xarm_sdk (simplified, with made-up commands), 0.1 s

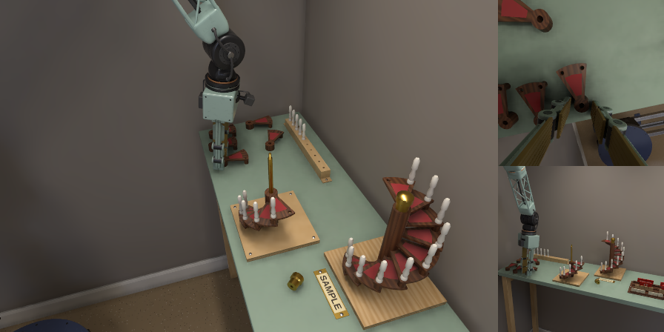R 794 206 28, -13 5 -99, -38 -93 1, 44. Base. Camera 696 -617 652, 17 76 -63, 96 -27 -7
arm.set_servo_cartesian([794.0, 205.9, 27.8, 179.6, 8.1, -22.4])
arm.set_gripper_position(213)
base.move(0.0, 0.0, 0.0)

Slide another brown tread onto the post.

arm.set_gripper_position(20)
base.move(0.0, 0.1, 0.0)
